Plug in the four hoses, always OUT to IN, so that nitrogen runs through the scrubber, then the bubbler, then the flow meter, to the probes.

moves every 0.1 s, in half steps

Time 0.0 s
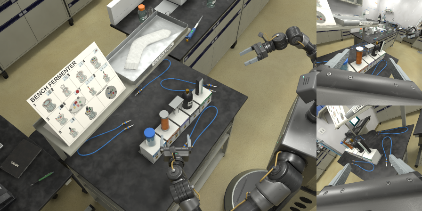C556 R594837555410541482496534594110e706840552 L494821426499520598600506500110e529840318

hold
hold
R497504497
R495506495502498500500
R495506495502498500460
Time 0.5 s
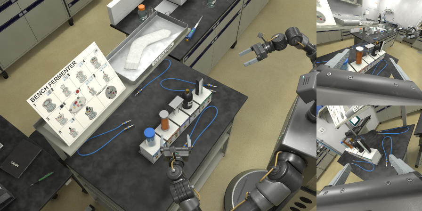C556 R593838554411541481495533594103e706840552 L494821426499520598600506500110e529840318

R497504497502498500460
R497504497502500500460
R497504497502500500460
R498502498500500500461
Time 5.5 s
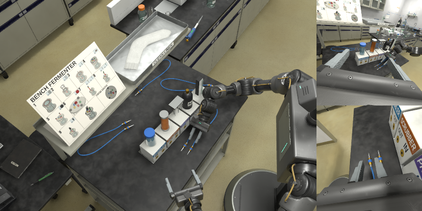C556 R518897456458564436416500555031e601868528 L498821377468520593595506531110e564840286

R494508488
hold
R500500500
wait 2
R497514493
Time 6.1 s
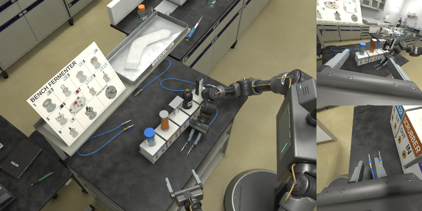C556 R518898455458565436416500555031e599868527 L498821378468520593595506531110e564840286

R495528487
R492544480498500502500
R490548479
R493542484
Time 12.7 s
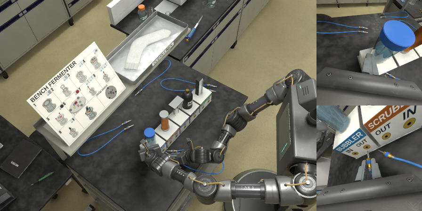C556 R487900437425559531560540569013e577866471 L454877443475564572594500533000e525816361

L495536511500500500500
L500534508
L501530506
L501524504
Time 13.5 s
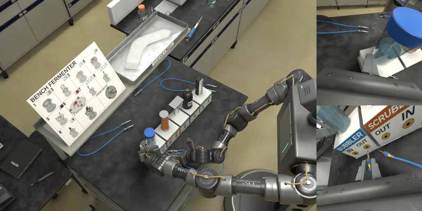C556 R487899437425559531560541569013e577866471 L453882444473562574594501533000e527820367

hold
hold
hold
R491506502
hold
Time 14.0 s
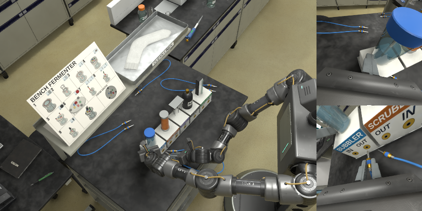C556 R487900437425559531560540569013e577866471 L453882444473562574594501533000e527820367

hold
hold
R491504504502500502500
R486504507502502502500
R483504511502502502500
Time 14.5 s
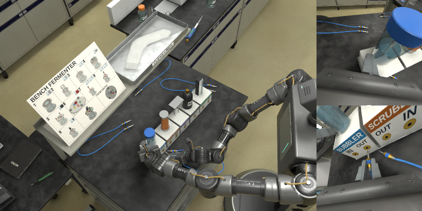C556 R486900437424557531560541569013e577866471 L453882444473562574594501533000e527820367

R480504514
R480504516
R480504516500500500500
R483504512
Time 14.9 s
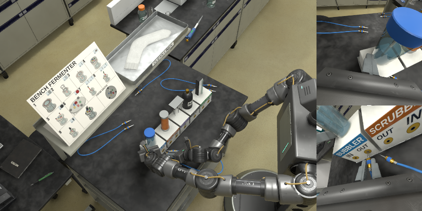C556 R483900440424557532560541569013e577866471 L453882444473562574594501533000e527820367

R485504511
hold
hold
R491504504
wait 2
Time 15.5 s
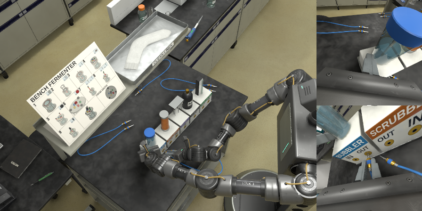C556 R482900441424557532560541569013e576866471 L453882444473562574594501533000e527820367

R485504513
R477504521
R471504528 L504534501
R466504531
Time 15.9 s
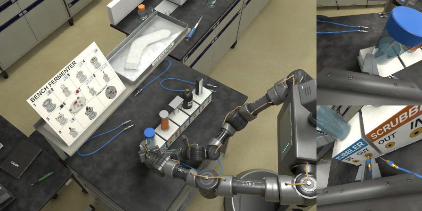C556 R480900442424557531560541569013e576866472 L453882444473562574594501533000e527821367

R466504533
R461504536
R458504542 L501534506
R458502542
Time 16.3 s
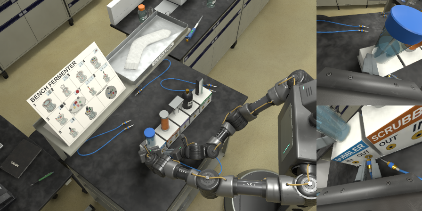C556 R479900443425559530560540570013e576866473 L454882443473562574594502533000e527821367

R460502540
hold
R478504524
R486504515e500498492
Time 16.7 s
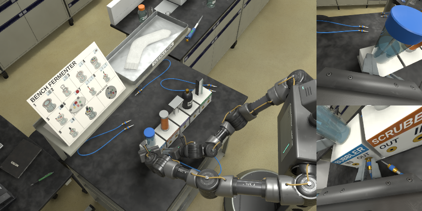C556 R478900444425559530560540569013e576866473 L453882444473562574594501533000e527821367

R494504507
R500502500 L504534501
R500502500
R500502500
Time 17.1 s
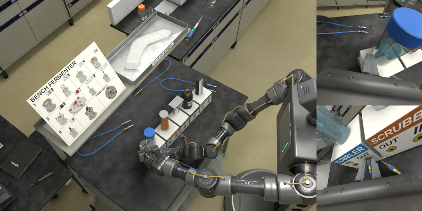C556 R478900444424557531559541569013e577866472 L453882445474562574595501533000e527820367

R500502500
L507534497
R500502498
R498504502500500500500 B500500500
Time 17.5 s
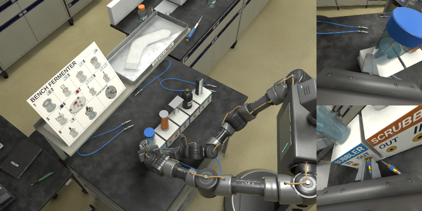C556 R478900444424557532560541569013e577865472 L453882445474562574595501533000e527820367

hold
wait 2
R496504501
hold
hold
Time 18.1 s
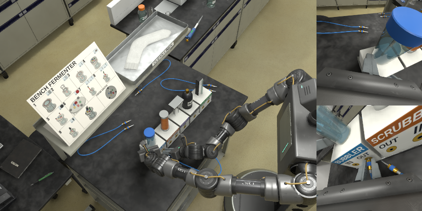C556 R478900444424557532559541569013e577866472 L453882445473562574594501533000e527820367

hold
R496504501500500500510
R496504501500500500508
hold
hold
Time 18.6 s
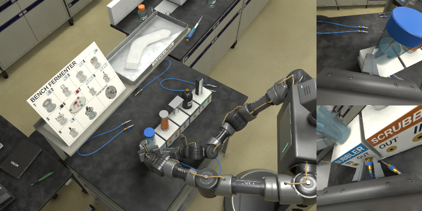C556 R478900444424556532559541569021e577866472 L453882445473562574594501533000e527820367

R498504500
R508506492 L506538499
R517506481 L506542499
R520508476500502498500 L506546499
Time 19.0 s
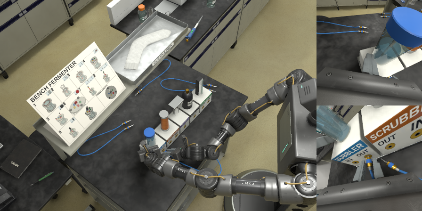C556 R480900442424556532559541569021e577866471 L453882445473561574594502533000e527821368

R515508479 L507548497
R507508489
R498506498
hold
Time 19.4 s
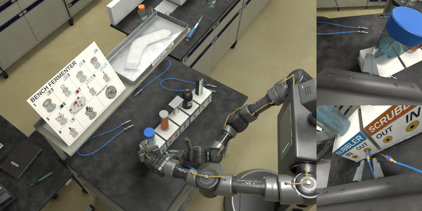C556 R483900439424557532560541569021e577866470 L453882445473561575594502533000e527821368

hold
R494506501500500500479
hold
hold
hold
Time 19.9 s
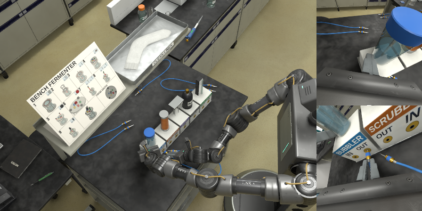C556 R483900439424556533560541569008e577866469 L453882445473561575595502533000e527821368

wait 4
R491508502
hold
hold
R489508504
R483508512
R475508521
R467508527
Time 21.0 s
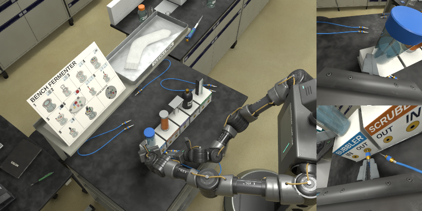C556 R483900439424557532560541569007e577866470 L453882444473561575594502533000e527821368

R459508534
R454508539
R456508539 L501548506
R456508539
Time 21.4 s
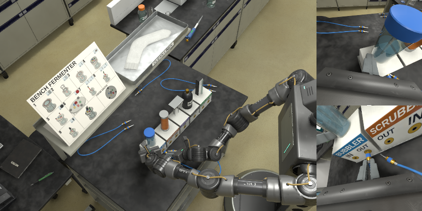C556 R482900440425558531560540569007e577866470 L454882444473561574594502533000e527821368

R461510534
R471510526
R482510516
R490510508502502502500
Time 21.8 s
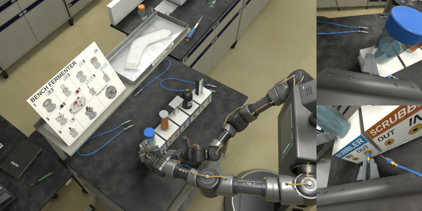C556 R482900441424557531560541569007e577866471 L453882444473561575594502533000e527821368

R496510499 L504548501
R498508500
hold
R496508499 L510548494
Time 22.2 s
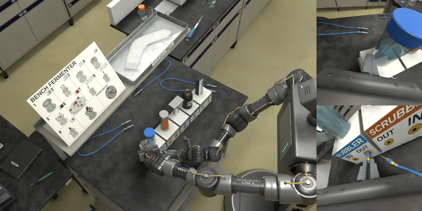C556 R482900441424556532560541569007e577866470 L452882445473561575595502533000e527821369

hold
R497508497
hold
R494506501
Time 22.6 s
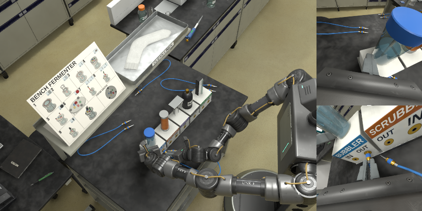C556 R482900441424556533560541569007e577865470 L453882445473561575595502533000e527821367

hold
hold
hold
R494506501
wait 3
R494506501500500500523
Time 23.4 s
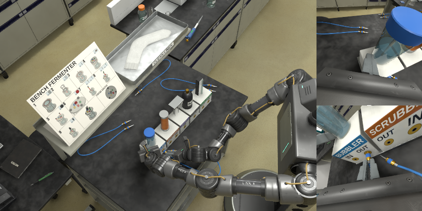C556 R482900441424556532560541569007e577866470 L453882445473561575595502533000e527821367

hold
hold
hold
R493506503
R498498498
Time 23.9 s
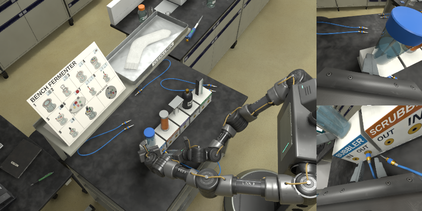C556 R482900440424556532560541569030e577865470 L453882445473561575595502533000e527821367

R504486493
R507474489500498498500
R509468490502494498500
R508472494505490497500
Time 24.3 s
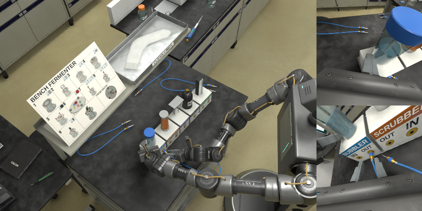C556 R484894438423556531558541570030e575864472 L453882444473561575595502533000e527821367

R506482499509484496500
R503496507512476492500
R500512516516472491500
R501522523518468492500
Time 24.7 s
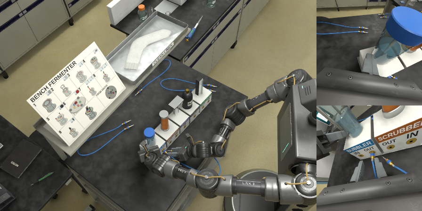C556 R487892439421557524548532581030e575864481 L453882445473561575595502533000e527821367

R504522526519468490500
R510520527519468488500
R512518527519468488500
R515518526519468488500
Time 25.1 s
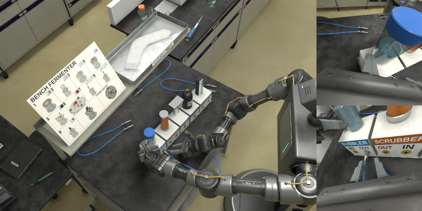C556 R490895444421559515530517594030e581869492 L453882445473561575595502533000e527821367

R515516524519470490500
R512514519516472491500
R507514516514476491500
R502514511510484492500
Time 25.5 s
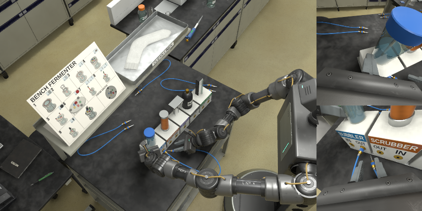C556 R494897448423563507511503599030e588873499 L453882445473561575595502533000e527821367

R499512506505490495500
hold
R493506503500498498500
R493506503
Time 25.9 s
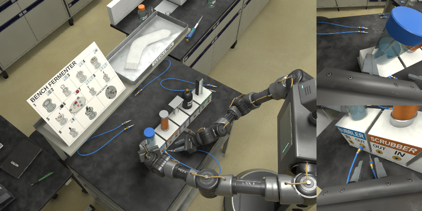C556 R494897449423564505506500600030e589874500 L453882445473561575595502533000e527821367

hold
hold
R489514502
R485526503e503506488
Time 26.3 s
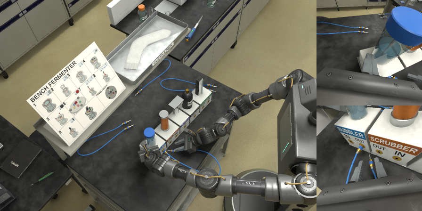C556 R494898449424564505506500600030e590874500 L453882445473561575595502533000e527821367

R479540501e504508484
R477552503e504506482
R477552503e502504484
R481546502e503504486
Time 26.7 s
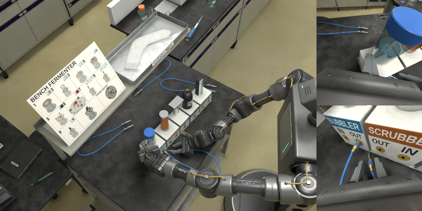C556 R490907449424564505507500600030e591875496 L453882445473561575595502533000e527821368

R487536501e502504490
R491528502e501504494
R493518503
hold
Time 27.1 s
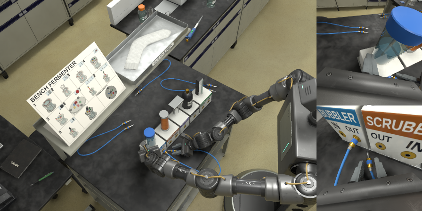C556 R490911449423564505506500600030e591876495 L453882444473561575595502533000e527821367

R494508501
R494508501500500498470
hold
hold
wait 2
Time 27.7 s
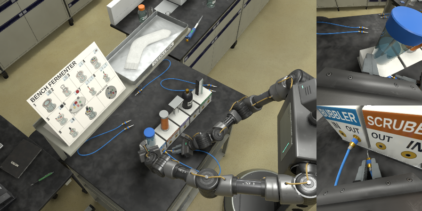C556 R490911449424564505506500600013e591876495 L453882444473561575595502533000e527821367

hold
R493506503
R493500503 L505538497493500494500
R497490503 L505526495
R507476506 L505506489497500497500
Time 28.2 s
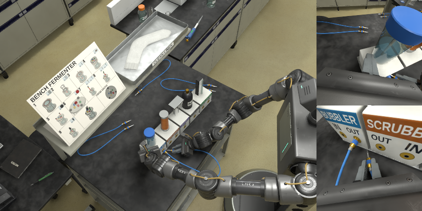C556 R490909449424565505506500600013e591876496 L453882444474561574595501532000e527821366

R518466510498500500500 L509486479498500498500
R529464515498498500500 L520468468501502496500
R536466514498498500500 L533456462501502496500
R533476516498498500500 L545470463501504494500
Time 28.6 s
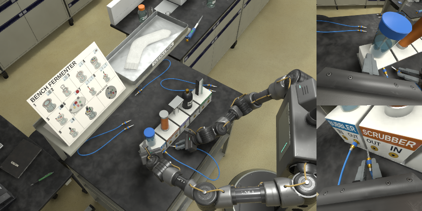C556 R496902452424565503505502600014e594876502 L458876438476561575595499532000e525818352

R524486514498498498500 L550488470500506492500
R512498509 L541502481500506492500
R503502503 L532506493501504494500
L519506498501502496500
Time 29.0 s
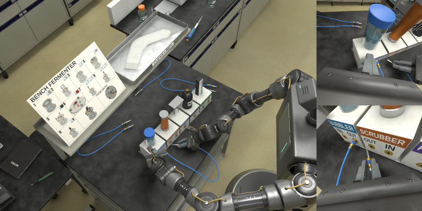C556 R498901454425566502505502600013e596877504 L466876435481562576596495529000e526818341

hold
L500498500
hold
hold
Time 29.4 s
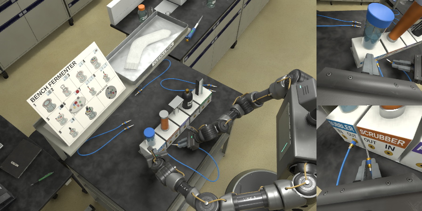C556 R498901454425566502505502600013e596877504 L466876435481562576596494528000e526818341

hold
hold
R504498499
R507496497
hold
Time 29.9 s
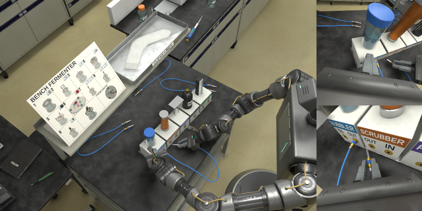C556 R499900453425566502505502600013e596877504 L466876435481562576596494528000e526818341

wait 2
R500498500 L500498500
R500486500e503490495 L500486500e500488500
R500470500e503472495 L500468500e500470500
R502454498e500458498 L502452500e500456500
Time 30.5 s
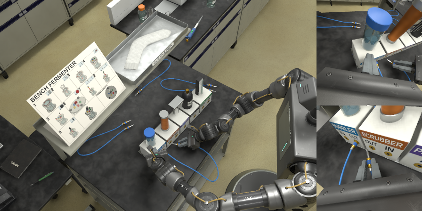C556 R499898453425566502504502600013e597875504 L466873435481562576596494528000e526815341

R502444498e498454502 L502444498e498450498
R502448500e498456500 L502450500e500452498
R500456502e500456500 L500456500e500456500
R500458500e500456500 L500460500e500458502
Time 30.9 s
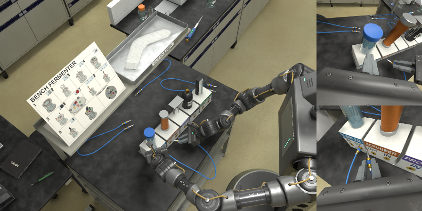C556 R499887453425566502505502600013e596865504 L466863435481562576596494528000e525805341

R500456500e500456500 L500458500e500458500
R500458500e500458500 L500458498e500458500
R500464500e502458500 L500462500e502460502
R500480500e504468499 L500478500e501472504
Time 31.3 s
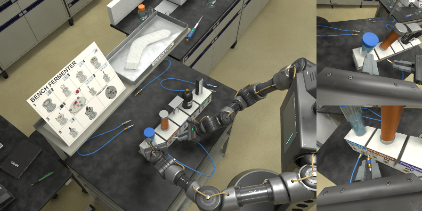C556 R499878453425566502505502600013e596856504 L466854434481562576596494528000e525796341

hold
hold
L500500500
hold
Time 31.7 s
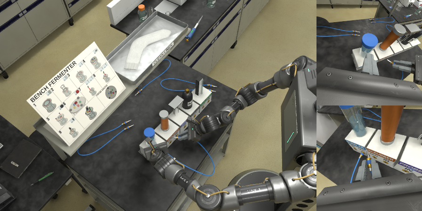C556 R499878453425566502505502600013e597855504 L466853435481562576596494528000e526795341

hold
R508500508497500503500 L510500509
R516502520497500505500 L522504519
R530510538494500507500 L539512538502502500500
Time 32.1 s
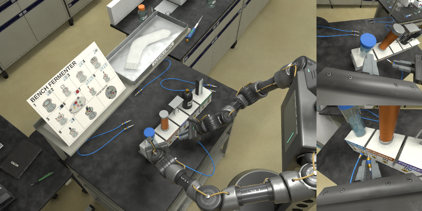C556 R500878455424565501505503600013e599855506 L468854436481562576596494528000e526796341

R542514549491500510500 L553516553
R560520561489502512500 L570522569502500500500
R573524568486506509500e592508564 L578524580502500502500
R583526568484512507500 L581526584502502502500
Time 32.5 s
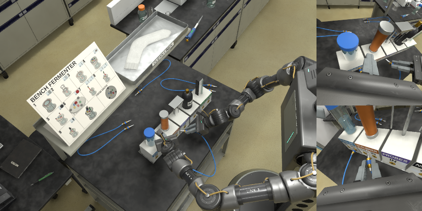C556 R512882467420559498506511599013e614857519 L481858449481561577596494528000e527802344

R585524567485518503500 L579526586
R587524567488524499500 L576526587500502500500
R587522569488528497500 L572526588
R586522571491532496500 L572526590498500502500
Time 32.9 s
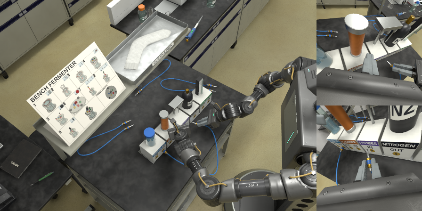C556 R529887481419559504521521595013e631857527 L496863467482561577596495526000e529808356

R587520577495534497500 L574526591496500501500
R584520581497536495500 L574524589496498501500
R581520584499536496500 L573524586495496503500
R576520587501536496500 L569526584497494503500
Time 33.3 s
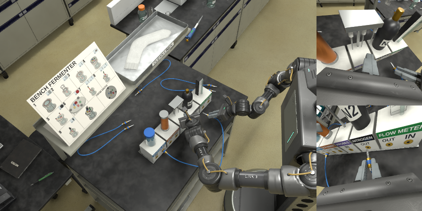C556 R547890497424561521543524587013e646858526 L511869486480563575596497528000e533812372

R573520586503536497500 L562528580497494503500
R556522578503532497500 L546530568497494503500
R536526566503524497500 L533534555497496503500
R515528551503516497500 L514538536
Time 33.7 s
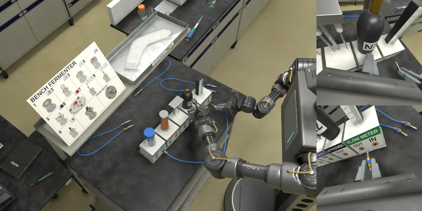C556 R558895513431562537561522576013e655857526 L521875501476564573595500531000e540817388

R502526535500510498500 L501538523500498500500
R493518521 L498536510500498500500
R493512511 L499532504
R495506503 L500526502
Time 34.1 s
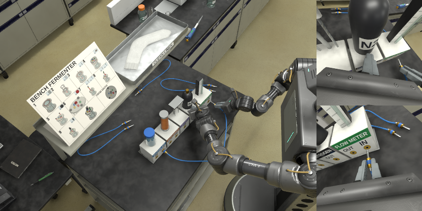C556 R558899518433563540565521573013e655855529 L521882504475564573595500532000e545820393

L500524500
L499528496
R498502502 L497532493
hold
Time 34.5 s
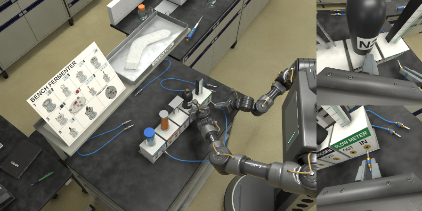C556 R558899518433563540564521573013e655855529 L522882505475562574595500532000e545821393

hold
hold
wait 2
R495502503
R493502505
